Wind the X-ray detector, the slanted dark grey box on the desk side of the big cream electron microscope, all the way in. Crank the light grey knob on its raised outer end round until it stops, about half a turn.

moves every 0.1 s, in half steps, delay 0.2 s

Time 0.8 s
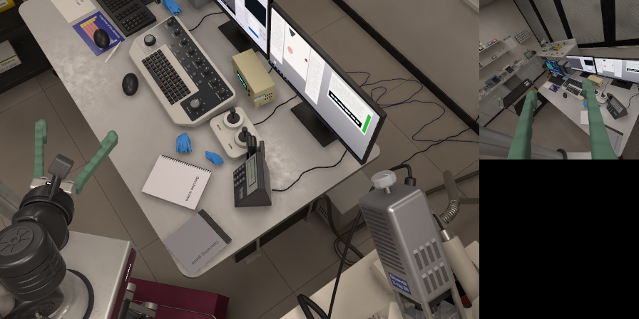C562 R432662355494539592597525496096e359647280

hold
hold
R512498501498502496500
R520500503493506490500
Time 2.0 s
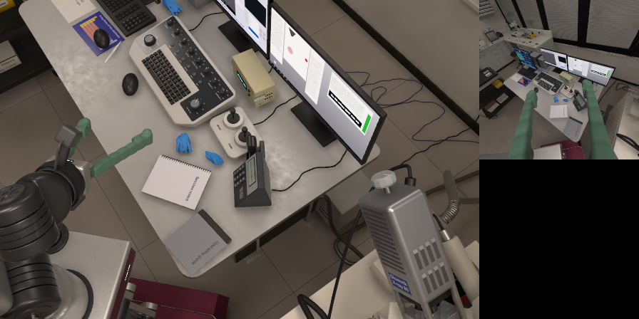C562 R451667359523558578597492477096e360646288

R577514506472516478500
R577518506470514480500
R581518506471514482500e493500521
R587520504471514482500
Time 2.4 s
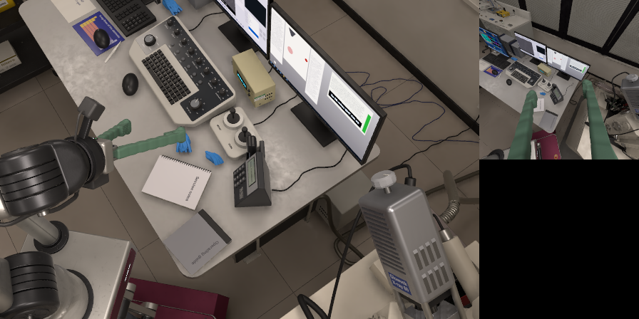C562 R466671360541568561591471471096e365643296

R590522503469514484500
R594524503467514484500
R599526505467514484500
R602526503467514484500
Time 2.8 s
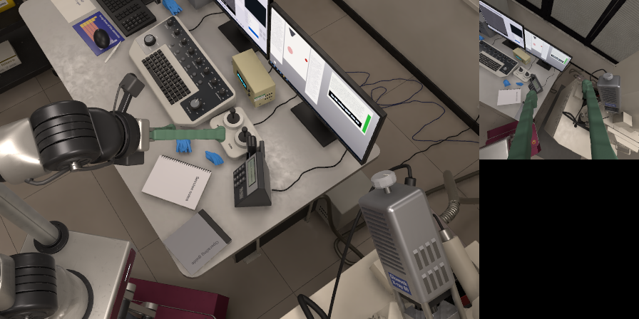C562 R483676361553574542585455471096e373641301

R604528500467514486500
R604528498467514488500
R604528498467514488500
R604530498465514489500
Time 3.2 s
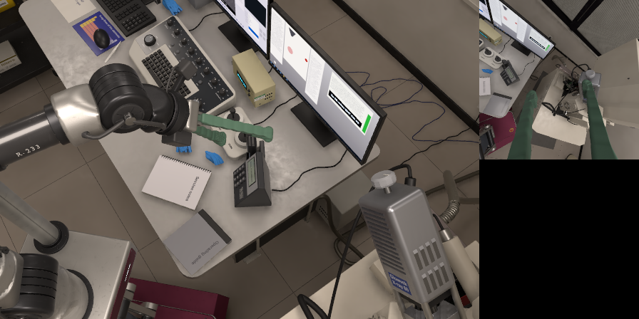C562 R507683362564575514576439477096e396640309

R600528499465512489500
R596528497465512491500
R590526495465514493500e568524547
R584524496463514493500e566532555
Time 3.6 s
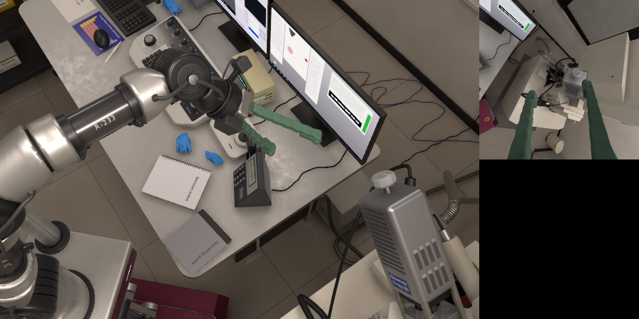C562 R527689362569572492571431487096e415643313

R572520499463514493500
R564518499464514495500
R568520495466514497500
R572526493470512500500
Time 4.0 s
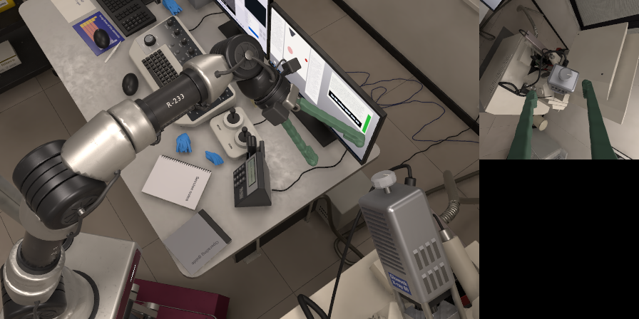C562 R547695361569563463567426500096e440655328

R562522493474510502500
R544514495480508499500
R524504498486506499500
R514502499492504499500
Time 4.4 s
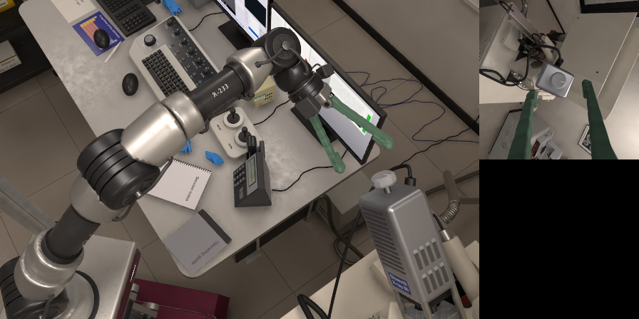C562 R561700360565555447569428509096e453669340

hold
R508504497498500500500
hold
hold
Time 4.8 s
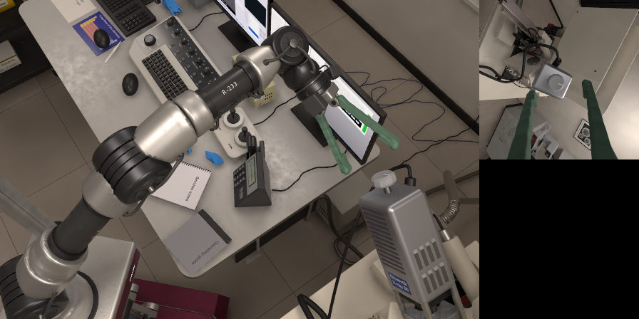C562 R562701359564553444569428511096e456673343

R514510495500502502472
R525522486500504504500
R531530480500504504500
R530530478498504504500
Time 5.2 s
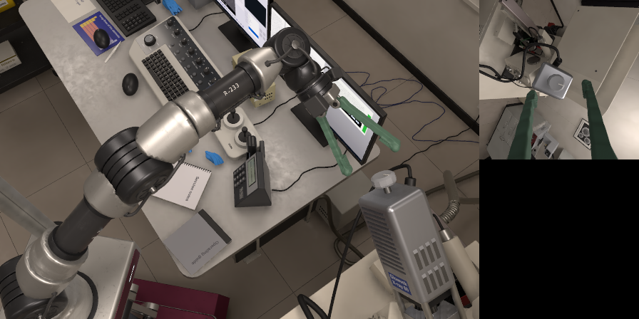C562 R563702359563553443569429510088e456674343

R525524480498504504500
R523520482500504504500
R521516484500504504500
R517512487
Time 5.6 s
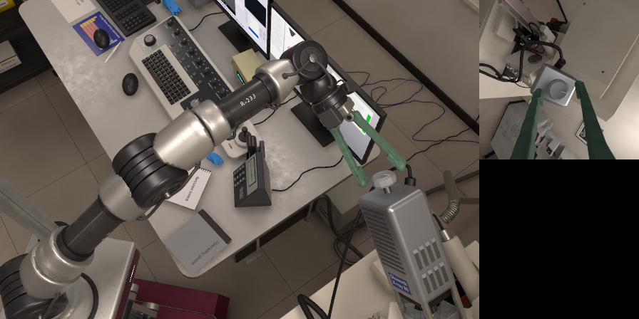C562 R568708354559555441572431508068e462680343

R512508493500502502500
R506502498
R506502500
hold
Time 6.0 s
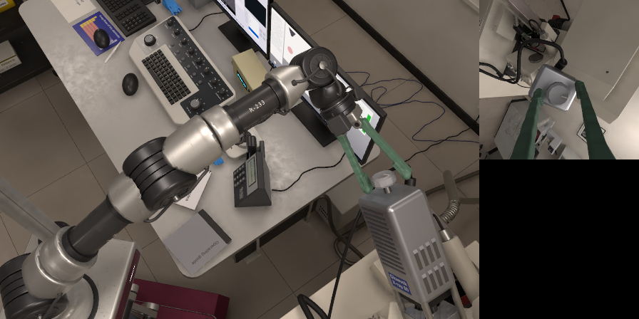C562 R571711352557556440574432506068e465684344

hold
R504500500500500500460
R502500500500500500460
R504498500500500500460
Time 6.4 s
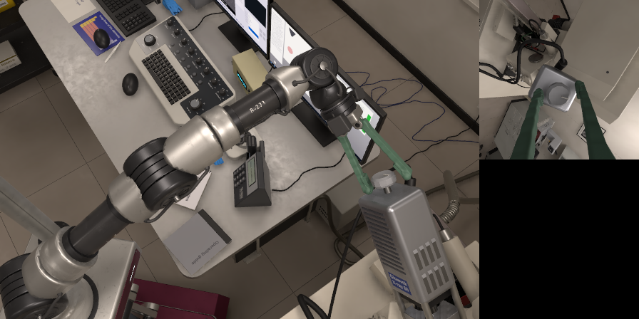C562 R571711352557556440573432506065e465684344

R506498500500500500460
R506498500500500500490
R506498500500500500490
R506498500500500500490
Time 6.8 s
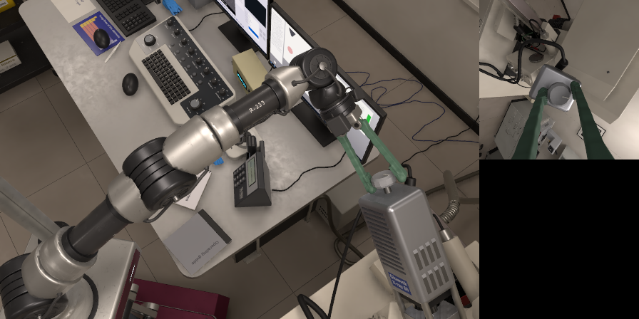C562 R571711352557556440574433506049e465684344

hold
hold
hold
hold
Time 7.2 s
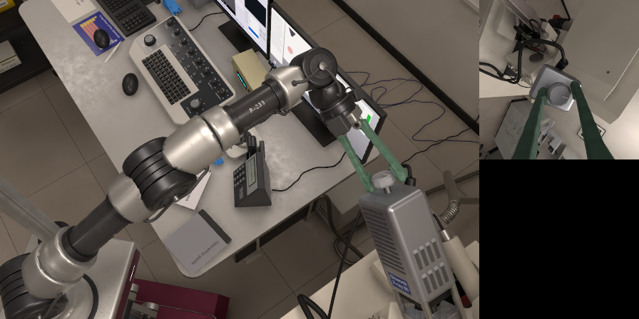C562 R571711352556556440574433506049e465684344

R506498498489488511500
R506500496478478524500
R508500495472474526500
R508500495472474524500
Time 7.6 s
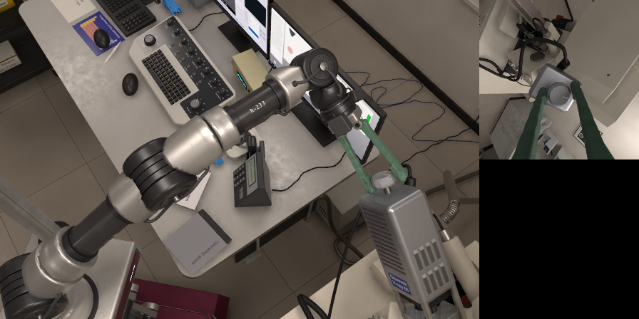C562 R571711351556557440579441517049e465684344

R508498495472472524500
R508498495472472524500
R508498497474472524500
R510498497474470524500
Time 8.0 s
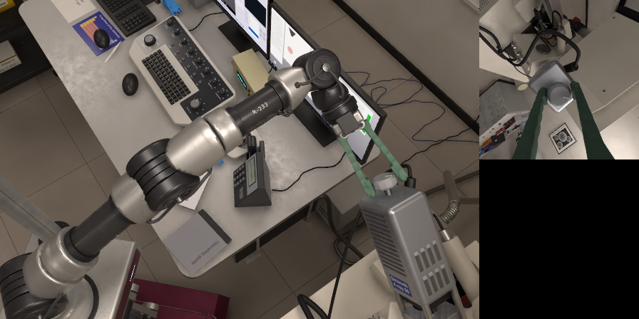C562 R571712351555557439584464541049e466686344

R510498497474470524500
R510498497474472524500
R510498497474472526500
R510498497476474526500
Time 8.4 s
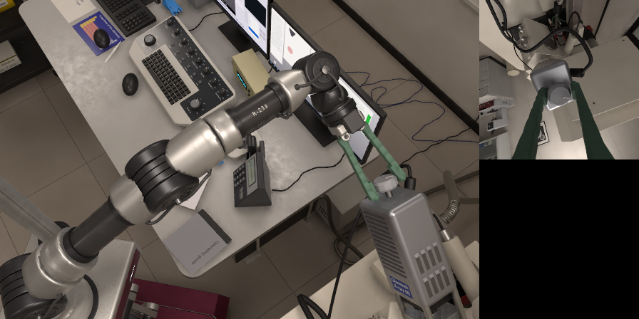C562 R571713350555556439579488560049e466685343

R510498497474474526500e497486488
R510498497474474528500
R510498497474476528500
R510498497472478528500
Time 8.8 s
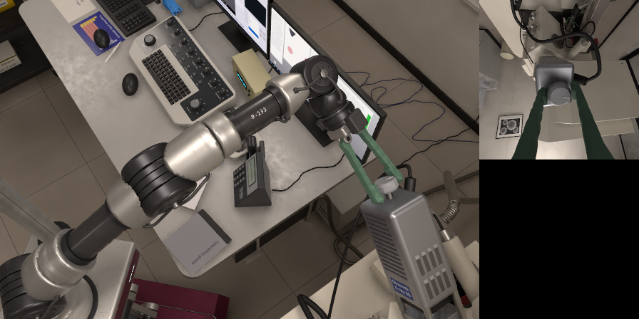C562 R571713349557557441562518577049e466682340

R512498497470476528500
R512500497472476528500
R512500497472476526500
R512500497472476528500
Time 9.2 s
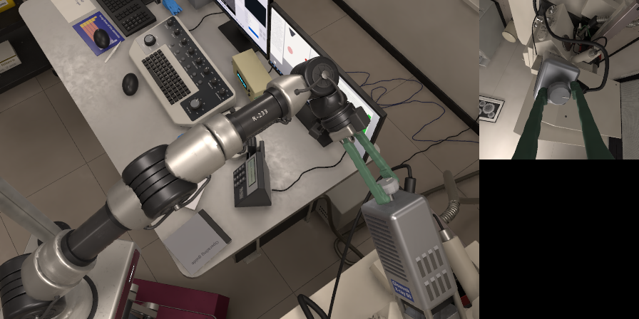C562 R571714348557557441540544580048e466683339

R512500499470476528500
R512500499470476526500
R512500499468478526500
R512500499468478526500
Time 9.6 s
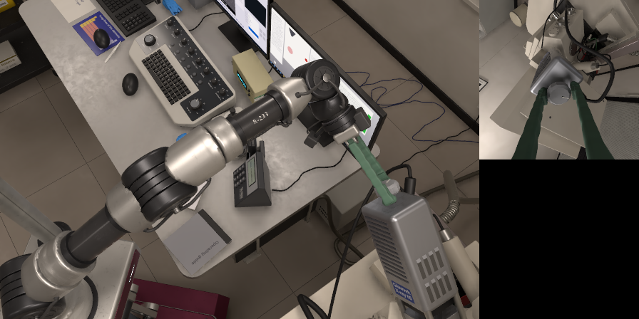C562 R572714348557558442512564576048e466682338

R512502499468476526500
R512504497470476526500
R512504497470476526500
R512506497468476526500
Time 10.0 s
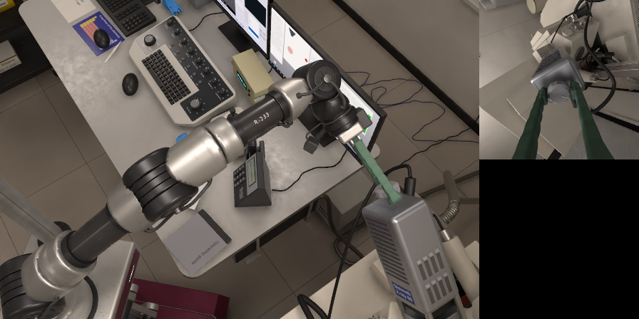C562 R572714347557558441488576564048e467683338

R512506495468476526500
R512506495468476524500
R512506495466474525500
R512506495468474524500
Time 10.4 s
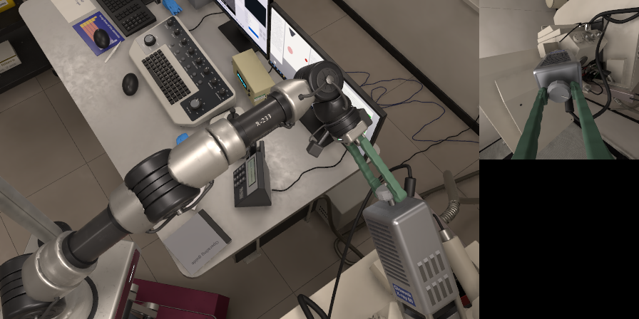C562 R572715347556559441458581541049e467683338

R512504497470474524500
R510504497470474524500
R510504497470474524500
R510504497470474524500
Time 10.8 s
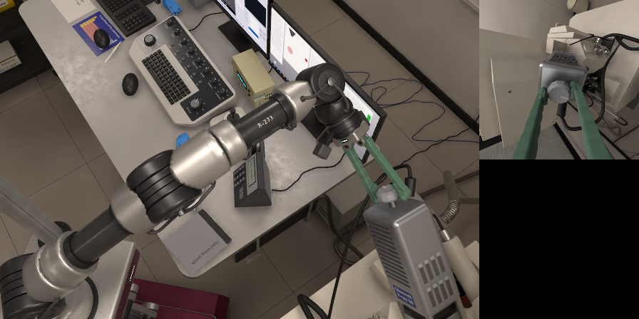C562 R573716346555558440436575514049e468684337

R510504499470472522500e493484488
R508502499471472518500
R508502499479480514500
hold
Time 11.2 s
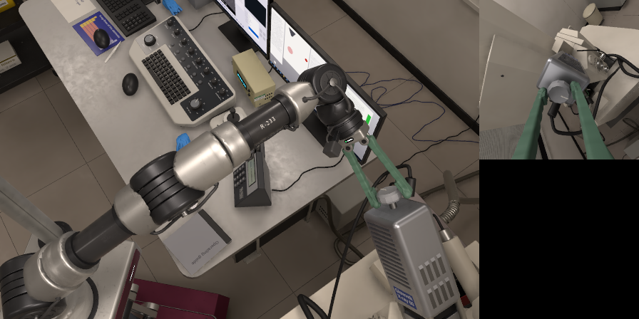C562 R573716345556557440423563488049e468684337

hold
R508502499496498500520
hold
hold
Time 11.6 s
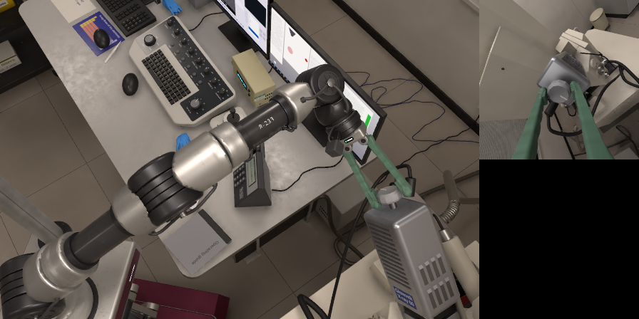C562 R574716345556557440422560484053e468684337

hold
R500498500
R494490506500496498500
R485482515500494496528
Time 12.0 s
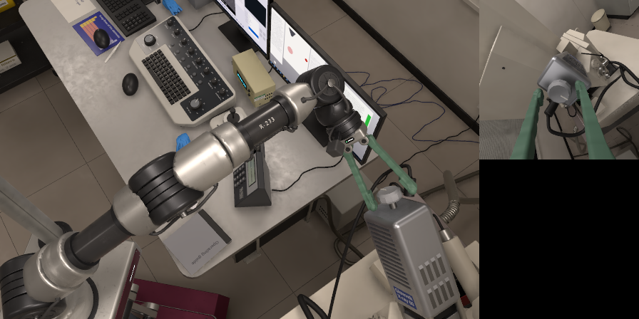C562 R574716346557556439422560483068e468684337

R468472526502494494500
R454466535501490492500
R444466534501488492500
R440472526501490492500
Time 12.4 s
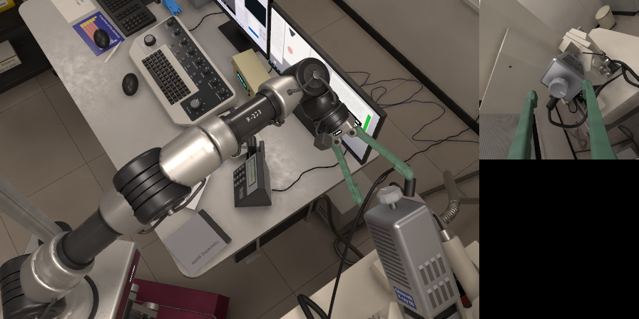C562 R568711350562553442426563479096e464677335

R447478520502492494500
R463486515502494496500
R484494507
R498500502
